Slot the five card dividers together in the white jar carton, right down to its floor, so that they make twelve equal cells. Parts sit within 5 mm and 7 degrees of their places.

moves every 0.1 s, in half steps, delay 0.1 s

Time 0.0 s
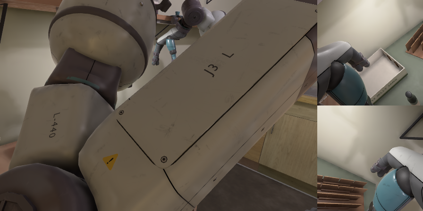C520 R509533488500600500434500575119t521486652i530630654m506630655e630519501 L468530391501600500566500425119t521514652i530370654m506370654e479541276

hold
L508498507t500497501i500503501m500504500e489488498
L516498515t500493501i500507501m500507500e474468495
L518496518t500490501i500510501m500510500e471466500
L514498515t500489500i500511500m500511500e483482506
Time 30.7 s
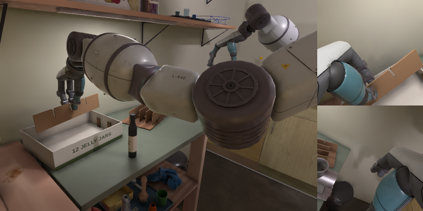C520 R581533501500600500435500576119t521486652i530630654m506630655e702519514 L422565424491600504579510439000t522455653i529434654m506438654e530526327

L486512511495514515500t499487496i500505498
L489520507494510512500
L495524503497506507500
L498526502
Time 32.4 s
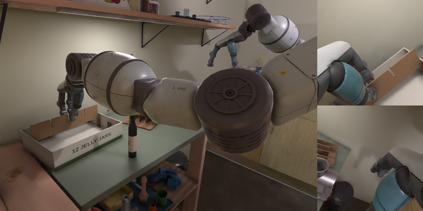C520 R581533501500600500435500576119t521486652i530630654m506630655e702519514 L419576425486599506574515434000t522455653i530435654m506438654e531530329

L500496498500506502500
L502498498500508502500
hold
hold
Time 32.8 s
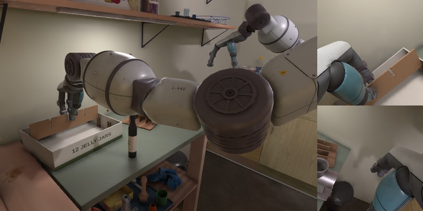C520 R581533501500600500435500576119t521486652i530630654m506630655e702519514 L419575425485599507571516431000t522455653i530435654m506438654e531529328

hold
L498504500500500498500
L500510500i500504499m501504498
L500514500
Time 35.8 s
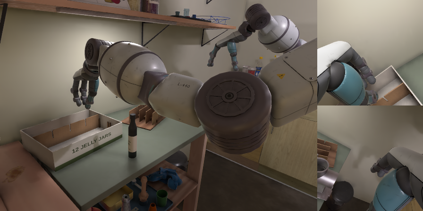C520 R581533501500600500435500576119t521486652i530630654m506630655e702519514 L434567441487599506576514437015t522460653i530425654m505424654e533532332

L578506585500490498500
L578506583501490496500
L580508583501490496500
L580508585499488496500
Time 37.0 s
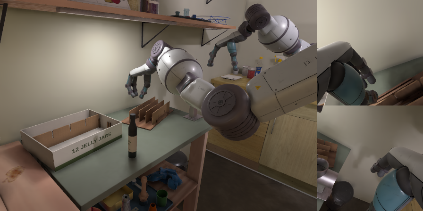C520 R581533501500600500435500576119t521486652i530630654m506630655e702519514 L481571490492600504589509455015t522460653i530425654m505424654e547544369

L532504532500496498500
L514500515
hold
hold
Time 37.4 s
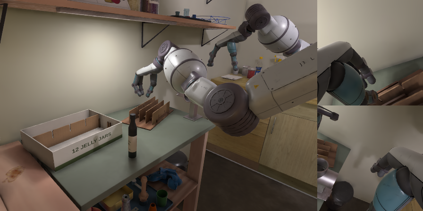C520 R581533501500600500435500576119t521486652i530630654m506630655e702519514 L485571495493600503590508457015t522460653i530425654m505424654e549545373

hold
L500520502
L498538502
L498552502
L498550500t500499500i500501500m500501500
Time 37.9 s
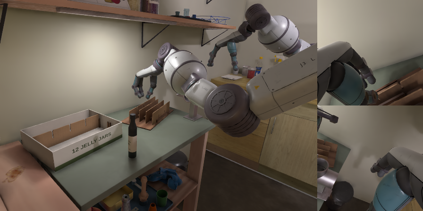C520 R581533501500600500435500576119t521486652i530630654m506630655e702519514 L485576495493600503590508457015t522460653i530425654m505424654e551547373

L500548500t500496500i500504500m500504500
L500538498
L502520498t500496500i500504500m500504500
Lt500496500i500504500m500504500
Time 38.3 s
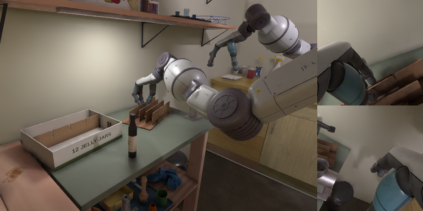C520 R581533501500600500435500576119t521486652i530630654m506630655e702519514 L485585495493600503590508457007t522456653i530428654m505428654e553549373

Li500504500m500504500
L502500500t500496500i500505500m500504500
Lt500496500i500505500m500504500
Lt500499500i500501500m501500500
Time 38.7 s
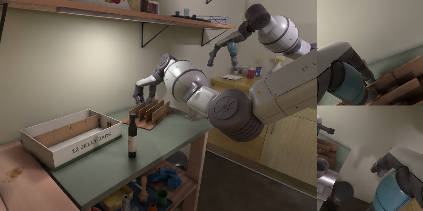C520 R581533501500600500435500576119t521486652i530630654m506630655e702519514 L485585495493600504590508457001t522453653i530432655m505432654e553549372

Lt500495498i500502498m501500499
L500492500t501490496i500505497m500502498
L500472500t501489496i499506497
L497442497i499507498m500504499e483480498
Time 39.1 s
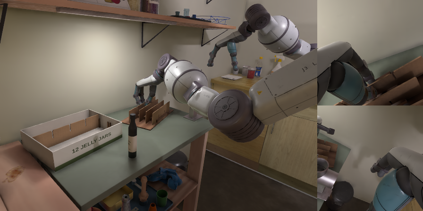C520 R581533501500600500435500576119t521486652i530630654m506630655e702519514 L485583495493600504590508457000t522451652i530433654m506432654e552549373

L492414492t501491497e474472495
L479402472500502500500
L467414446500504498500
L452440421500506498500
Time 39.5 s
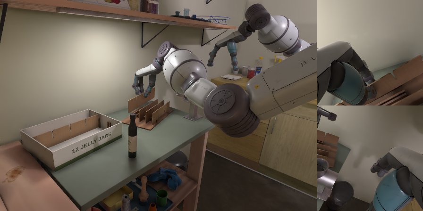C520 R581533501500600500435500576119t521486652i530630654m506630655e702519514 L482566489493600504589508456000t522452653i529433654m506433654e546544369

L440468407500506500500
L437490399498506500500
L437498399500506500500e474490410
L437496399500506498500
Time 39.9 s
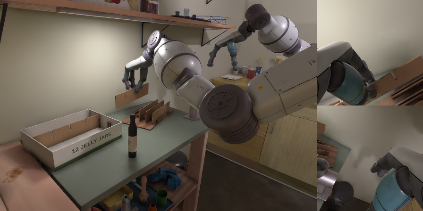C520 R581533501500600500435500576119t521486652i530630654m506630655e702519514 L471561473493600504588508452000t522452653i529433654m506433654e541542352

L436500397500506498500
L436498397500506500500
L436500397500508500500
L436498397500508500500
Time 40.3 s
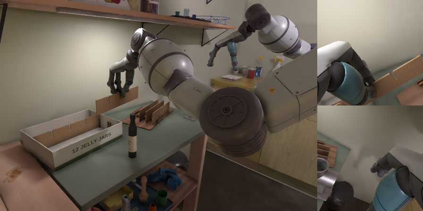C520 R581533501500600500435500576119t521486652i530630654m506630655e702519514 L457561449493600504585508448000t522452653i529433654m506433654e537539335

L436500397500506500500
L437500399500506500500e489472425
L437498399500506500500e488468429
L440500405500506500500
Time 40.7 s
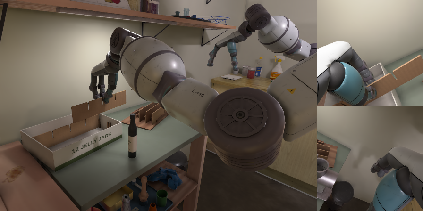C520 R581533501500600500435500576119t521486652i530630654m506630655e702519514 L445561431494600505583508444000t522452653i529433654m506433654e535534320

L449504417
L461508437500504500500
L474512459
L485514477
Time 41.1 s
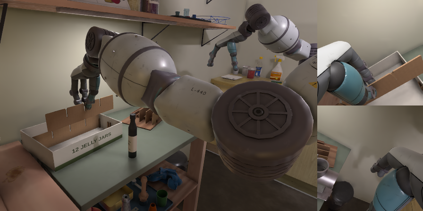C520 R581533501500600500435500576119t521486652i530630654m506630655e702519514 L436562416494600505581508442000t522452653i529433654m506433654e535531312

L494514491
L498510498
hold
hold
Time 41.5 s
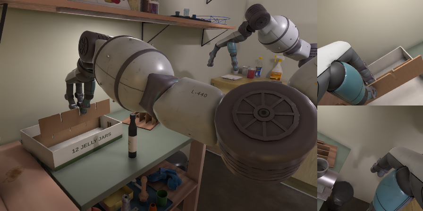C520 R581533501500600500435500576119t521486652i530630654m506630655e702519514 L434564414494600505581508442000t522452653i529433654m506433654e535531312

hold
L499506504497500505500
L498510509493502508500
L498520509493502508500
L499524504495500505500
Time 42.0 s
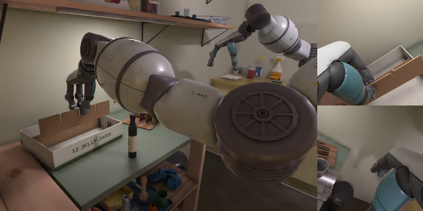C520 R581533501500600500435500576119t521486652i530630654m506630655e702519514 L434566415490599502580509441000t522452653i529433654m506433654e535532313

L501530504
L501526504500500502500
L500526500502500500500
L499526496503500497500
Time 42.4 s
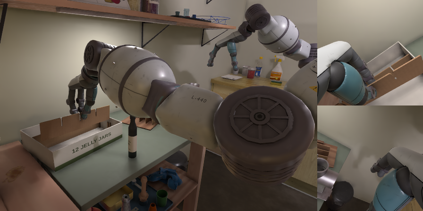C520 R581533501500600500435500576119t521486652i530630654m506630655e702519514 L434571416489599501580510441000t522452653i529433654m506433654e536534313

L497526497507500496500
L497528495507500496500
L499534496
L500538498502500498500
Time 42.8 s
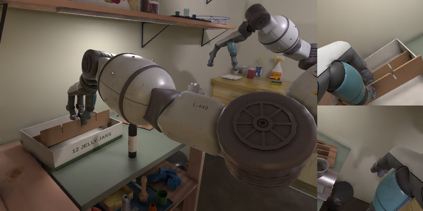C520 R581533501500600500435500576119t521486652i530630654m506630655e702519514 L433578415491599505580510441000t522452653i529433654m506433654e538536313

L500540502
L498538500
L500532500
L500522500
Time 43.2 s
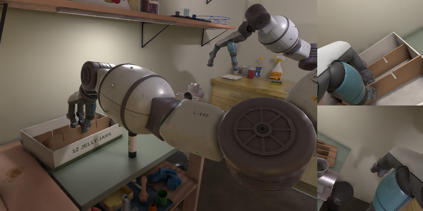C520 R581533501500600500435500576119t521486652i530630654m506630655e702519514 L433585415492600505580509441000t522452653i529433654m506433654e539538314

L500510500
hold
hold
L500504500
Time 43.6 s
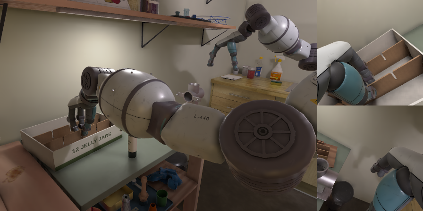C520 R581533501500600500435500576119t521486652i530630654m506630655e702519514 L433586415492600505580510441000t522452653i529433654m506433654e539538315

hold
Lt501496499i500503499m500501499
Lt500501500i500501500m500501500
L500502500i500499500m500499500
L500500500i500499500m500499500
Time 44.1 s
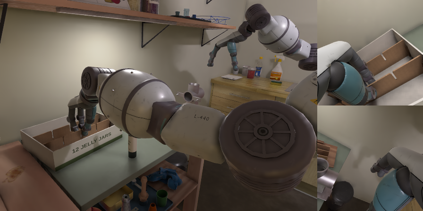C520 R581533501500600500435500576119t521486652i530630654m506630655e702519514 L433586415492600505580510441001t521453653i529432655m506432654e539538315

Lt500500499i500498500m500498500
L500498500t500501500m500498500
L500490500t500505500i500494500m500495500
L500476500t500507501i500493500m500494500
L503452503t500505500
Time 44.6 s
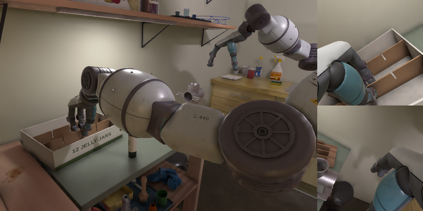C520 R581533501500600500435500576119t521486652i530630654m506630655e702519514 L433585415492600505580509441007t521456653i529429654m506428654e539538314

L508424510t500502500
L523414528500498500500
L540424552500496500500
L560456575500494498500
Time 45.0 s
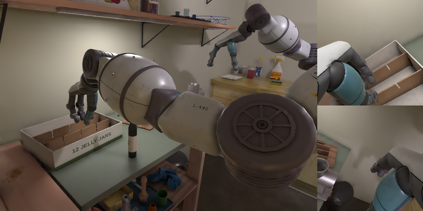C520 R581532501500600500435500576119t521486652i530630654m506630655e702519514 L436571419492599506581510442014t521459653i529424655m506425654e537535315

L567482588500494498500e502516545
L569502591500494498500
L569508589500494500500
L571508591500494500500
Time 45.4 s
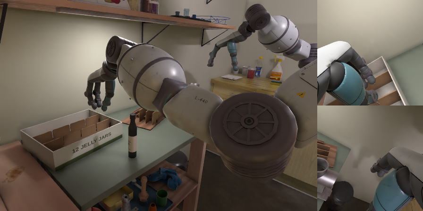C520 R581533501500600500435500576119t521486652i530630654m506630655e702519514 L450567436492600505583509446014t521459653i529424655m506425654e538540325

L571508591500494498500
L571508591500494498500
L569508591500494500500
L569508591500494500500
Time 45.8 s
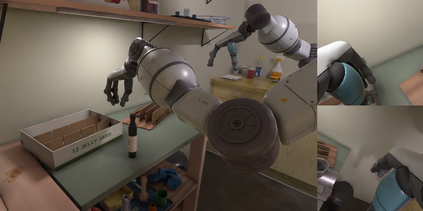C520 R581533501500600500435500576119t521486652i530630654m506630655e702519514 L466569456493600505586509450014t521459653i529424655m506425654e542545339

L571508589500494498500e518516574
L569506589500494498500e518512574
L569508591500494500500e523512577
L567508588500494500500e527512576
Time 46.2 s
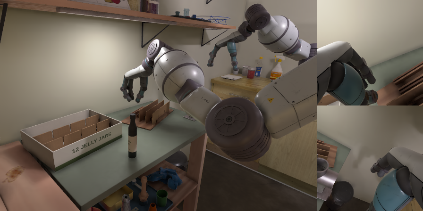C520 R581533501500600500435500576119t521486652i530630654m506630655e702519514 L478570472493600504588508453014t521459653i529424655m506425654e546548354

L563506578500494500500e526508570
L551506562
L535504546500496500500
L520504524
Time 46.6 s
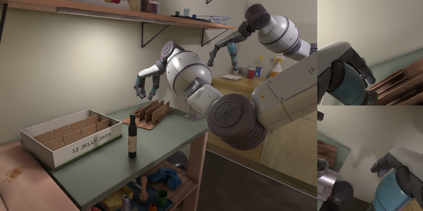C520 R581533501500600500435500576119t521486652i530630654m506630655e702519514 L491571488493600504590508456014t521459653i529424655m506425654e551550366

L508502510
hold
hold
L500500500
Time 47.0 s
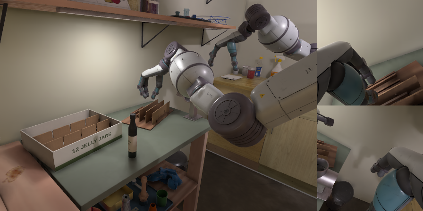C520 R581533501500600500435500576119t521486652i530630654m506630655e702519514 L492572489493600504590508457014t521459653i529424655m506425654e552550367

L500502500
L498518502
L495536503
L497550503
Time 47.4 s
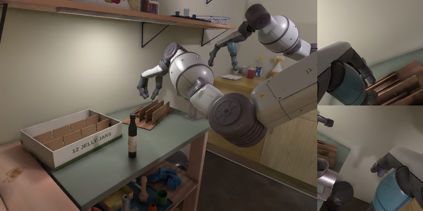C520 R581533501500600500435500576119t521486652i530630654m506630655e702519514 L492575490493600504590508457014t521459653i529424655m506425654e552550367

L498550500t500499500i500502500m500501500
L500546500t500496500i500505500m500504500
L500536500500500500500
L504522499i500505500m500504500
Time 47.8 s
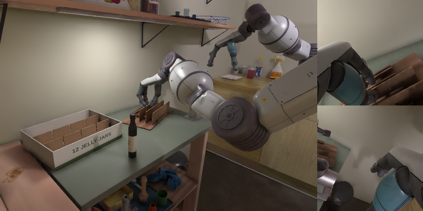C520 R581533501500600500435500576119t521486652i530630654m506630655e702519514 L491584490493600503590508457008t521457653i529428655m506428654e555553367

L506508499t500497500i500505500m500505500
Li500505500
Lt500497500i500505500m500505500
Lt500497500m500504500
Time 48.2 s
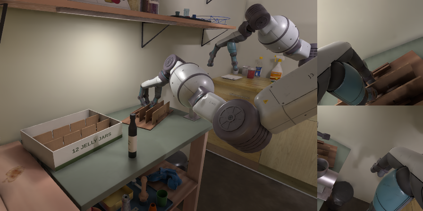C520 R581533501500600500435500576119t521486652i530630654m506630655e702519514 L492585489493600504590508457001t522454653i529433655m506432654e555553367

Lt500499500i500502499m500500499
Lt501494498i500504498m500500499
L500492500t501489496i500506497m500502498
L500474500i500507497
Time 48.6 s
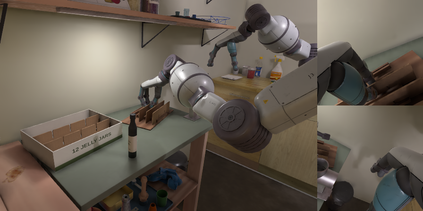C520 R581533501500600500435500576119t521486652i530630654m506630655e702519514 L492585489493600503590508457000t522453653i530434654m506433654e555553367

L497444497t501490497i500508497m500504499e482482500
L494416493500498500500e474474504
L481404478500490500500e472472502
L462412457500480500500e473474500
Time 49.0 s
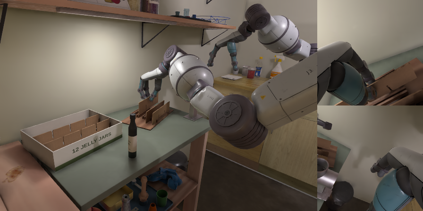C520 R581533501500600500435500576119t521486652i530630654m506630655e702519514 L490570488493600504591508459000t522453653i530435654m505434654e551549367

L443438437498470500500e477480489
L432466425498464498500e480486486
L426488418500460498500e485492481
L424498417500458500500e487492478
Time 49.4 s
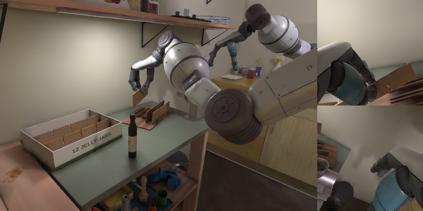C520 R581533501500600500435500576119t521486652i530630654m506630655e702519514 L476561471493600502599507485000t522453653i530435654m505434654e547546364

L424500417498458500500
L424502417498460500500
L424500417498460500500
L424500417498460500500
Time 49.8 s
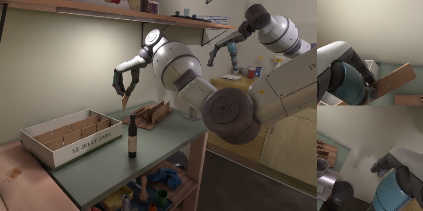C520 R581533501500600500435500576119t521486652i530630654m506630655e702519514 L462561457493600500599507510000t522453653i530435654m505434654e545545360

L424500417498458500500e482480492
L424502417498458500500e480478492
L424500417498460502500e479476497
L424500417498460502500e480474500
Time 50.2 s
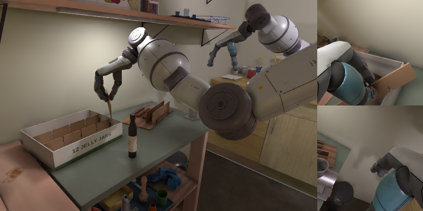C520 R581533501500600500435500576119t521486652i530630654m506630655e702519514 L445561437493600497591507540000t522453653i530435654m505434654e541540359

L424498418498460500500
L426500418498460500500
L424500418498460500500
L424502417498460502500
